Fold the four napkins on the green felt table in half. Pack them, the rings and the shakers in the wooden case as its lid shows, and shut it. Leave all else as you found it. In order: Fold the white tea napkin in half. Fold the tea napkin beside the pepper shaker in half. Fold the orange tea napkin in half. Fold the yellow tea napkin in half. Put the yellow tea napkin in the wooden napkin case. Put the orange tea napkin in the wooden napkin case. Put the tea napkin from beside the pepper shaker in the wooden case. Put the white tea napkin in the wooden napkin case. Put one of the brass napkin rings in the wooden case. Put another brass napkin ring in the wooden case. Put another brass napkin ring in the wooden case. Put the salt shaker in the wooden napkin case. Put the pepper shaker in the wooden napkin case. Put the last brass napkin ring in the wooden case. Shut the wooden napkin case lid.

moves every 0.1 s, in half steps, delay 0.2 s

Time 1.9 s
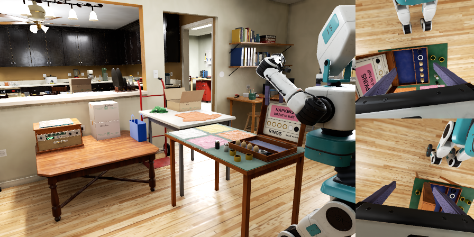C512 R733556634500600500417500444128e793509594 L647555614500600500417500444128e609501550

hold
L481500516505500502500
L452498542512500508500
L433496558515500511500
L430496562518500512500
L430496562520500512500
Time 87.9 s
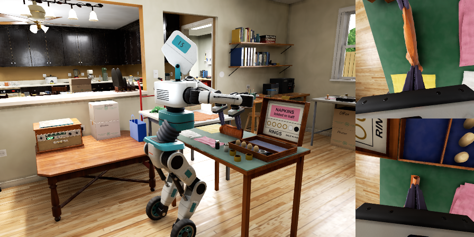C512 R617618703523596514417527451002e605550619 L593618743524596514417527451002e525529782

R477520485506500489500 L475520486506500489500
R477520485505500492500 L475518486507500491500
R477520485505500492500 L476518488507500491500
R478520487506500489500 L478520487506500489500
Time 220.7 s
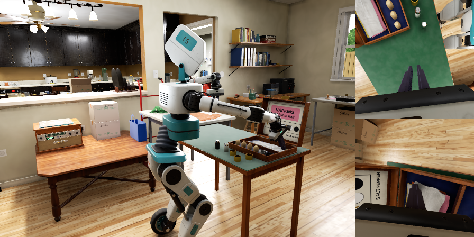C512 R676635632544585528427552456000e599559557 L570583703500600500406500466016e519532755

hold
hold
hold
R500496500
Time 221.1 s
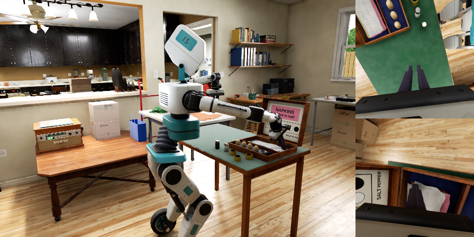C512 R677635633544585528427552456000e600559559 L570583703500600500406500466016e519532755

R498492501
R498488501
R499486496
R495484487498500501500
R489482478497500503500
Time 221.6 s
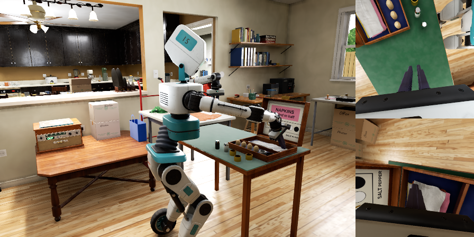C512 R676634633544585527427552456000e600559558 L570583703500600500406500466016e519532755

R486482475
R486482475500500504500
R486482475498500505500
R487482477497500503500
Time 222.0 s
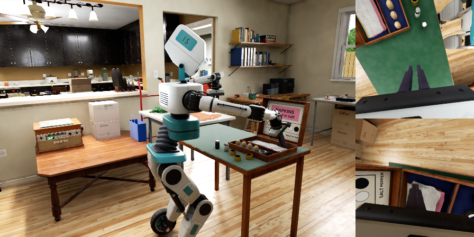C512 R674630629543586526427551455000e599556554 L570583703500600500406500466016e519532755

R492490486
hold
R500500500
hold
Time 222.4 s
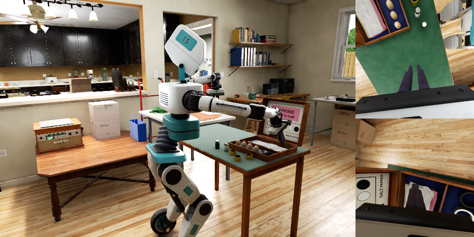C512 R672627625541587525425548454000e598554549 L570583703500600500406500466016e519532755

R501502502
R512508504
R523516508501500497500
R528518511503500497500
R527518509503500497500
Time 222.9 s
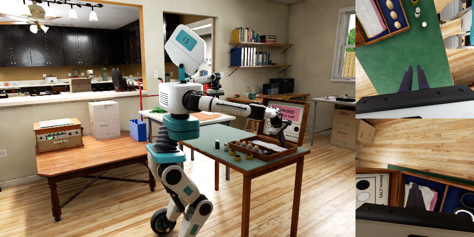C512 R673627625541588525425548454000e598555551 L570583703500600500406500466016e519532755

R527518509502500495500
R526518507502500495500
R517514504
R507512502
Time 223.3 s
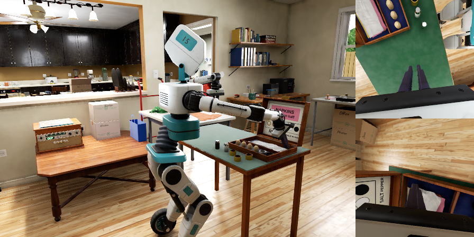C512 R679631627544586527427551455000e599558555 L570583703500600500406500466016e519532755

R501510502
R500510500
R500512500
R500510500
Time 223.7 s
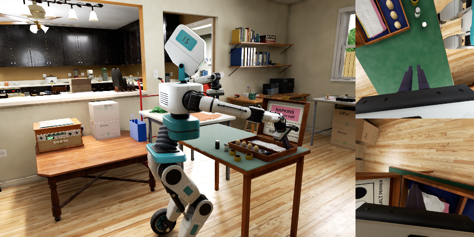C512 R681634628544585527427552456000e599560557 L570583703500600500406500466016e519532755

R500506500
hold
hold
R503502501
